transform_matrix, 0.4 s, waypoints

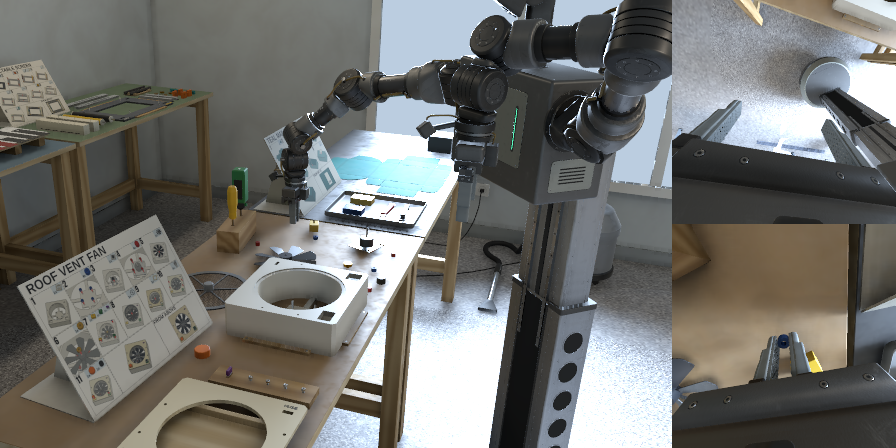R 379 -703 36, 0 -1 -100, -65 -76 1, 15. L 398 315 456, 0 0 -100, -61 -79 0, 110. Base. Camera 1057 1299 878, -35 -86 -38, -93 37 3
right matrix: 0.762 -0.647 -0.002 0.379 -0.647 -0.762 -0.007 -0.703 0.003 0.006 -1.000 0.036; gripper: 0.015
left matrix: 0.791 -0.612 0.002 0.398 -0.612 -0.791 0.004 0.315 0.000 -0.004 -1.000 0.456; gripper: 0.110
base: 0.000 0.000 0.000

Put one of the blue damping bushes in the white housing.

right matrix: 0.719 -0.695 -0.001 0.421 -0.695 -0.719 -0.003 -0.552 0.001 0.003 -1.000 0.085; gripper: 0.000
left matrix: 0.791 -0.612 0.003 0.398 -0.612 -0.791 0.002 0.316 0.001 -0.003 -1.000 0.456
